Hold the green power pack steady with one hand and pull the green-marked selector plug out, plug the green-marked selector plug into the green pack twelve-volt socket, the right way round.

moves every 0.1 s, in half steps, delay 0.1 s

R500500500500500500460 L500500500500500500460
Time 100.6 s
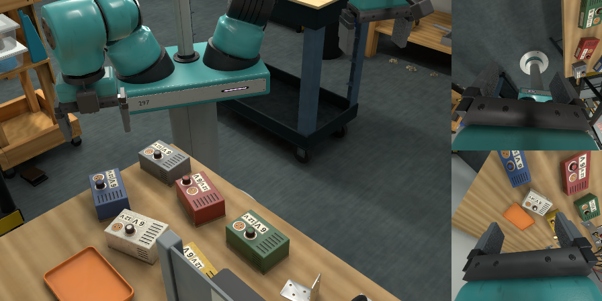C538 R437621423500600500598500521094 L564597448500600500402500479094

R512504496500492500460 L492508489498500504460
R533508491500478500460 L480520473497498512460
R560516483500462500460 L464540452494496522460
R583520478500448500460 L449554435491496529460
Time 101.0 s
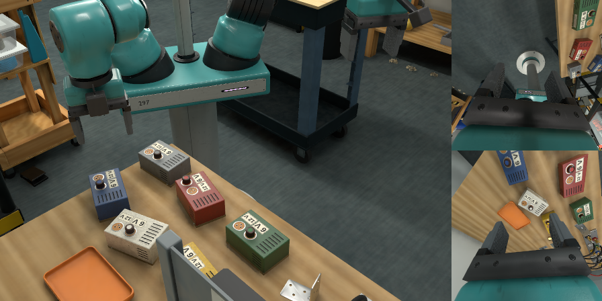C538 R442622421500600500595500532071 L561600443494600498403494478070

R595528474500440500462 L443566427491496534460
R595530474500438500500 L443570427489496536460
R594534472500436500500 L445572429489494536460
R594536472500436500500 L443576430489494536461
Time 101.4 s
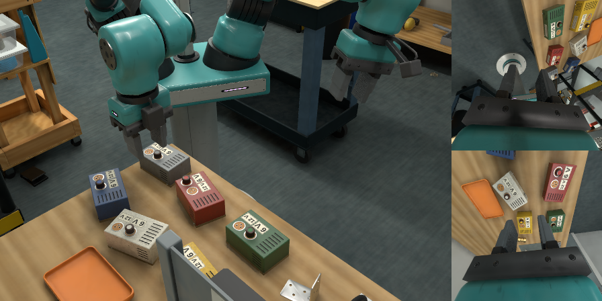C538 R462628416500600500571500570035 L549615428470595491408469477034

R592540474500438500500 L445578433489496536500
R590542473500438500500 L445576436489496536500
R591548472500436500500 L446580438487494537500
R588552474500436500500 L446582441489494538500
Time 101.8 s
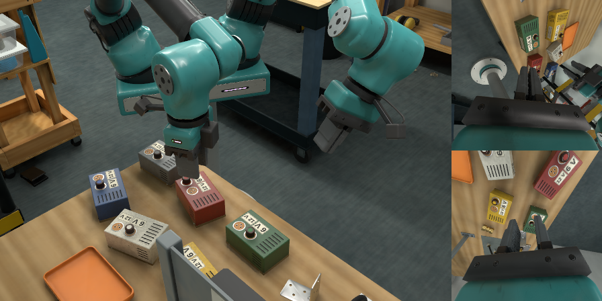C538 R483637410500600500530500595028 L537632414447583482421444477000

R581558475499438498500 L447582445489496536500
R578566474499438498500 L446586448489496536500
R562568476500442500500 L451580457489494536500
R547568480500448500500 L457572465491494532500
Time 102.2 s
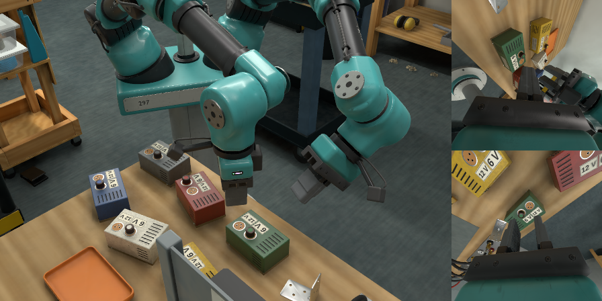C538 R500650405500600500483500599028 L525650402428564474439423479000

R531558485500458500500 L466556475492496523500
R516542491500472500500 L476540485495498516500
R505522496499486498500 L485522494497498510500
R502510499499494498500 L493510498498500504500
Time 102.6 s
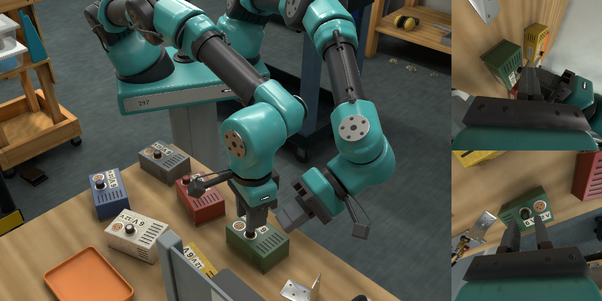C538 R506661402499600500457500590028 L519661397420551470452414482000

R500502500 L500500500
hold
hold
R499504498500502500500 L498506501
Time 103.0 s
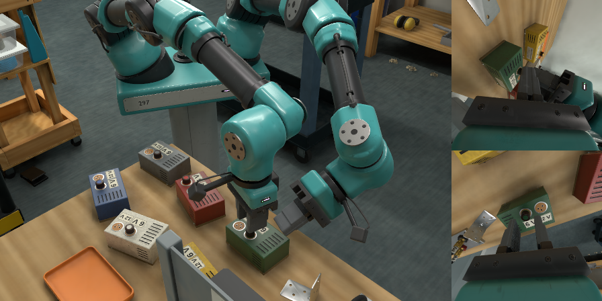C538 R506662402500600500456500590028 L518661397419550469453413482000

R495510496500504500500 L498516501
R495518496 L500524503500502500500
R495522496500504500500 L498528504
R496522498 L500526503500502500500
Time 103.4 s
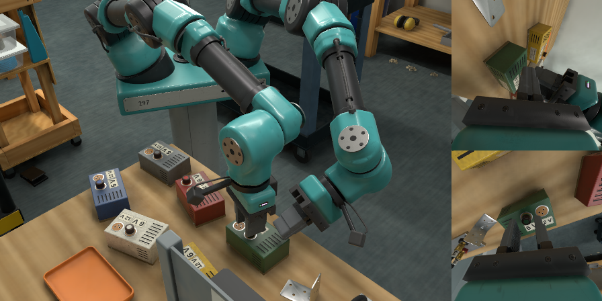C538 R505664401500600500458500591028 L518665398419550470453413483000

R497518500 L498522501
R500512500 L500520500
R500508500 L498518501
R500506500 L498518501
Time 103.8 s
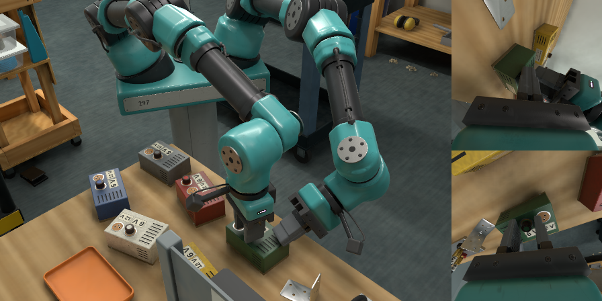C538 R505668401500600500459500591028 L518669398418550470453413483000

L497526502
R502500499500500500472 L497530502
hold
hold
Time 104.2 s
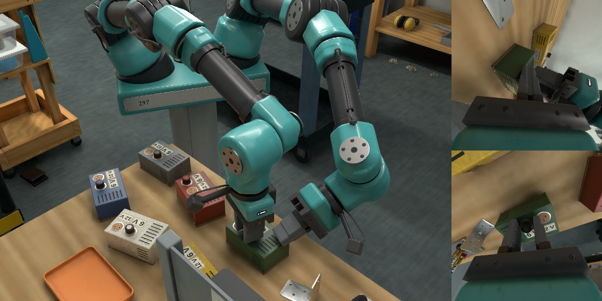C538 R505668401500600500459500591021 L518669398418548470454412484000

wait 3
R500498500 L497534502
R500494500 L497536502
R500492500
R500488500
R500484500
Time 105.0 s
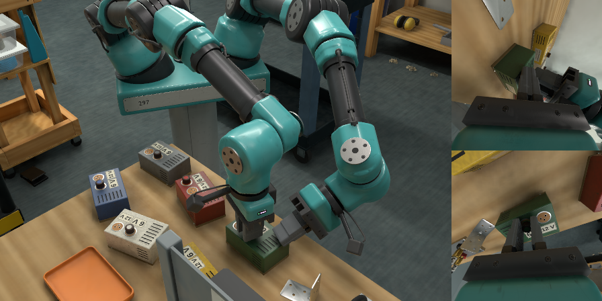C538 R505668401500600500459500591017 L518669398417548470455412484000

R500480500
R500476500
R500474500
R499482498
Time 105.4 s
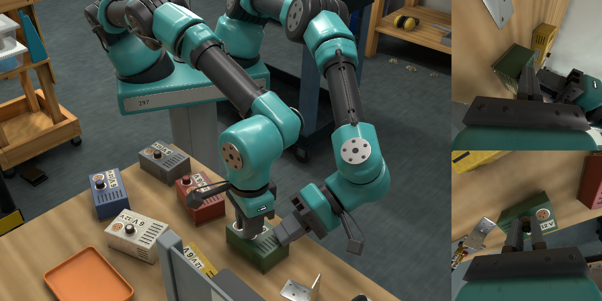C538 R505665401500600500459500591017 L518669398417548470455412484000

R499486498
R500490500
R502494499
hold
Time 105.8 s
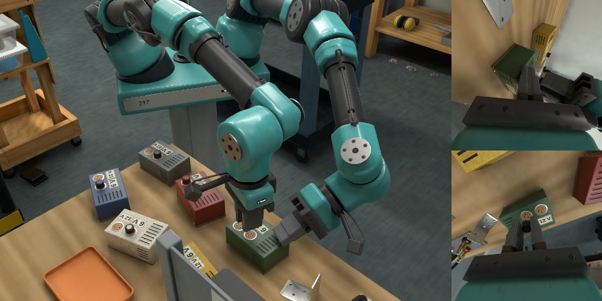C538 R505661401500600500459500591017 L518669398417548470455412484000

hold
hold
R500502500
R500502500500498500500
R498500501500480500500
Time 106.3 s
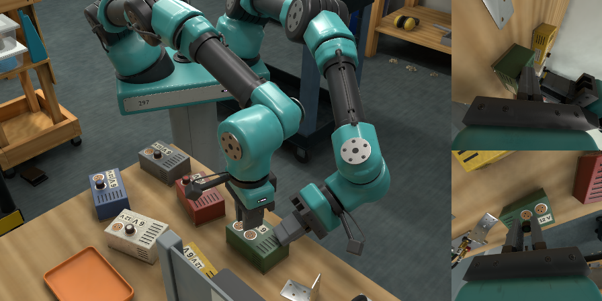C538 R505661401500600500458500591017 L518669398417548470455412484000

R495500504500458500500
R493498508500438500500
R490498510502424499500
R490500510502418499500
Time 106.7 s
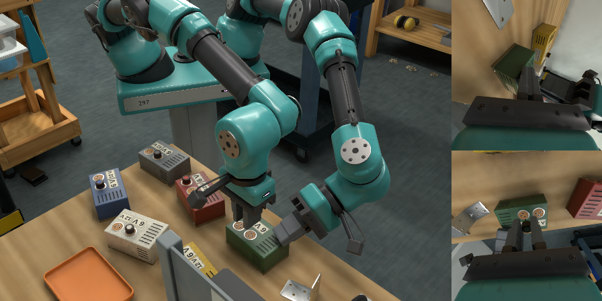C538 R504661402500600500434500575017 L518669398417548470455412484000

R490502510500416500500
R491500512500414500500
R491500512500416500500
R490506510500418500500
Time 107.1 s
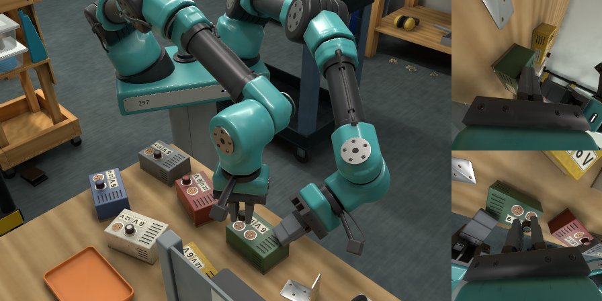C538 R501661405500600500401500513017 L518669398417548470455412484000

R492510509502424499500
R495512506503442500500
R496506505500462500500
R498504501500482500500
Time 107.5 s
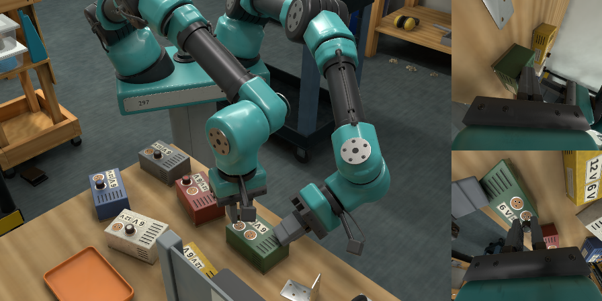C538 R500662407500600501407500464017 L518669398417548470455412484000

R500502500500494500500
hold
hold
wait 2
R502508496
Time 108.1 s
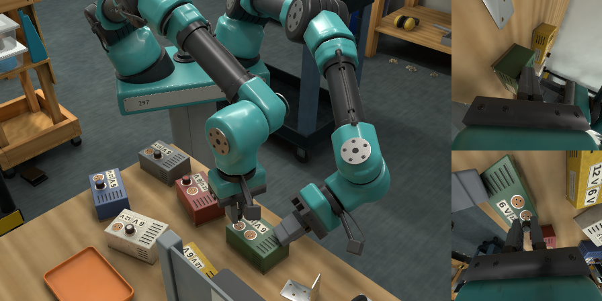C538 R500663408500600500409500459017 L518669398417548470455412484000

R504516495
R502518496
R502514499
R500512500
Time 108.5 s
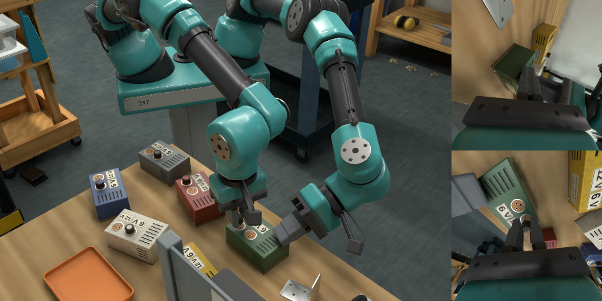C538 R500665407500600500409500459017 L518669398417548470455412484000

R500510500
R500510500
R500512500
hold
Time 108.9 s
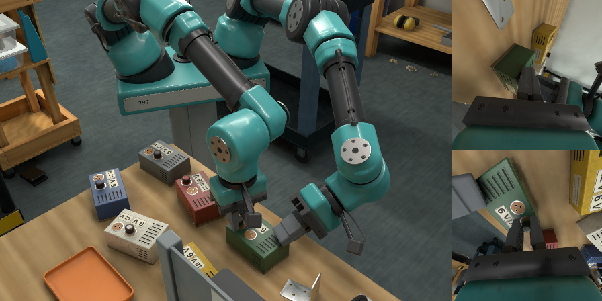C538 R500667407500600500409500459017 L518669398417548470455412484000

hold
R500514500
R500518500
R498520501
R498522501
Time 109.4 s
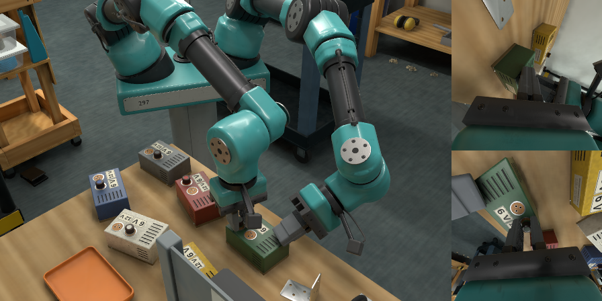C538 R500667407500600500409500459017 L518669398417548470455412484000

R498524501
R498524501
hold
hold
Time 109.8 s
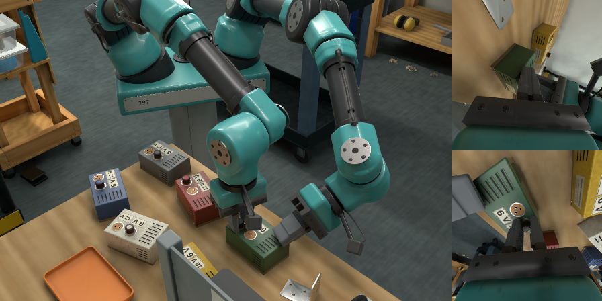C538 R500668407501600500409501459017 L518669398417548470455412484000

R498514501
R498506501
R500502500
R499498498
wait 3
R499500498500500500511
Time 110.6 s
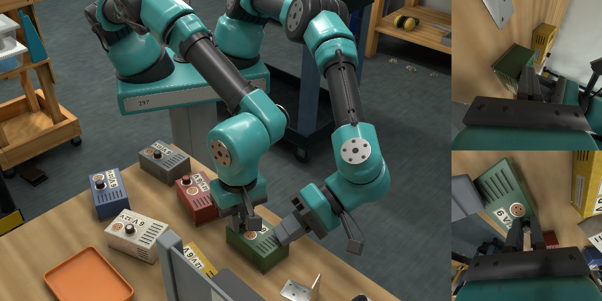C538 R500668407501600500409501459017 L518669398417548470455412484000

hold
hold
hold
L497532502
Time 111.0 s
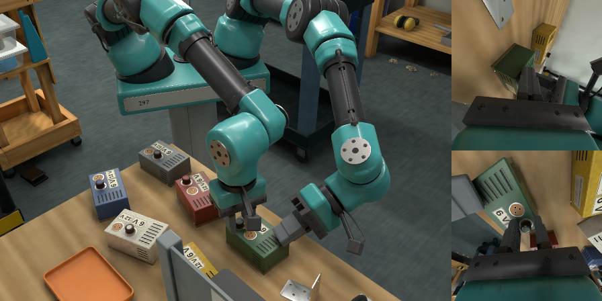C538 R500668407501600500409501459028 L518669398417548470455412484000

R502494499 L497516502
R500484500 L497498502
R500470500 L501482504
R500458500500500500532 L506466505500500497540
R496444498 L520454507500500497540
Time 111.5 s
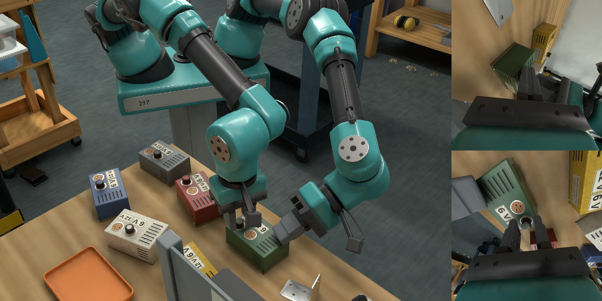C538 R500665407501600500409501459028 L518668398418549470454413483000

R490432497 L534446512502500499540
R481424494 L548434517500500500540
R474424492 L553432518500500500540
R470432490 L552438519500500500533
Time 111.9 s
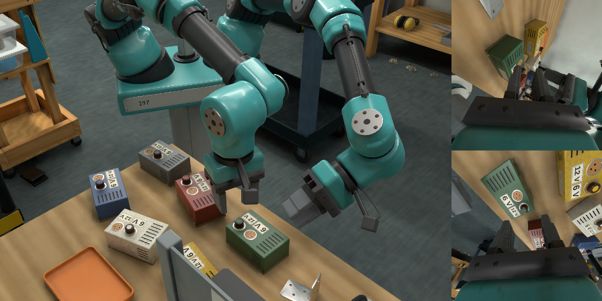C538 R498651406501600500409501459055 L525656401419550470453413483027

R470442490 L549448519
R476458491 L540460513
R482474493 L526472508
R490488497 L512488503
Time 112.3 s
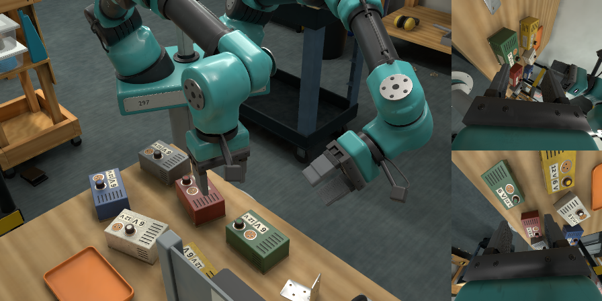C538 R492638404501600500409501459060 L535644405419550470453413483060

R497494500 L504496502
hold
hold
hold
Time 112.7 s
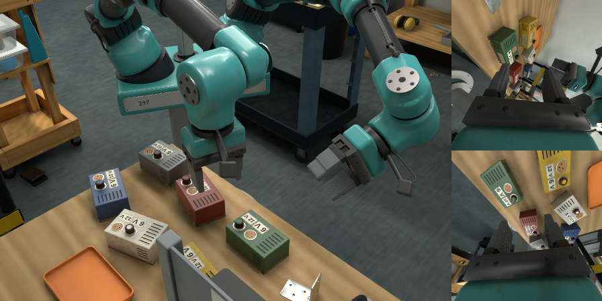C538 R490636404501600500409501459060 L537643405419550470453413483060

hold
hold
hold
hold
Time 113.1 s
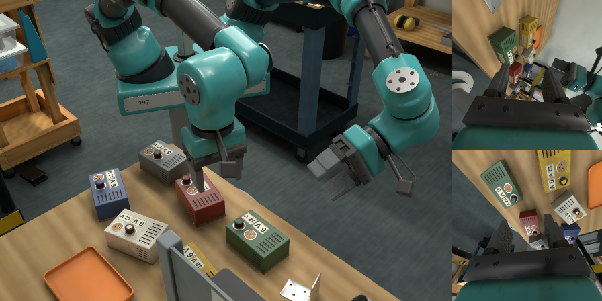C538 R491636404501600500409501459060 L537643405419550470453413483060

hold
hold
hold
hold
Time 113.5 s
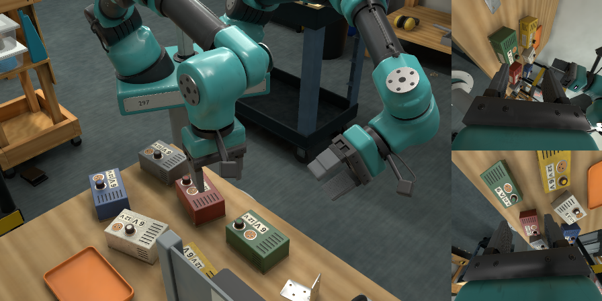C538 R491636404501600500409501459060 L537643405419550470453413483060

done
